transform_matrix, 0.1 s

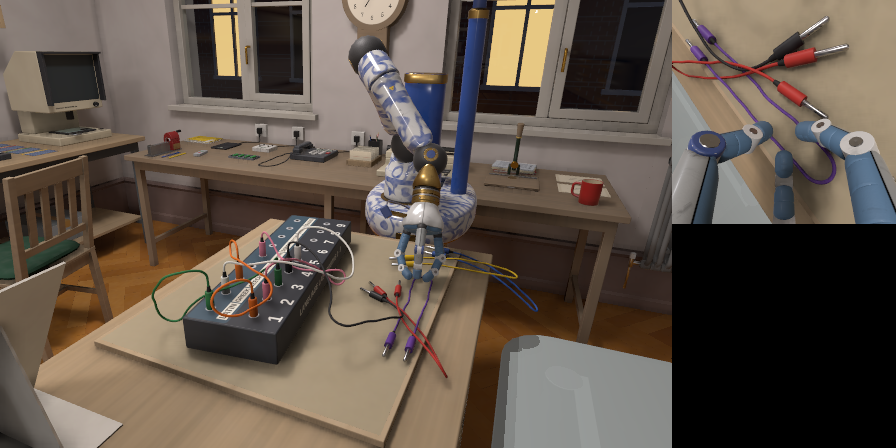R 569 125 49, 56 5 -83, -83 -8 -56, 26, tips 0 -21 147, 18 10 146, -18 11 147. Base. Camera 1405 236 478, -88 -31 -36, -33 94 1
matrix: 0.097 -0.826 0.556 0.569 -0.995 -0.082 0.052 0.125 0.002 -0.558 -0.830 0.049; gripper: 0.026; thumb: 0.000 -0.021 0.147; index: 0.018 0.010 0.146; middle: -0.018 0.011 0.147
base: 0.000 0.000 0.000

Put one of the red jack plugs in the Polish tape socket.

matrix: 0.096 -0.826 0.556 0.571 -0.995 -0.080 0.052 0.123 0.002 -0.558 -0.830 0.048
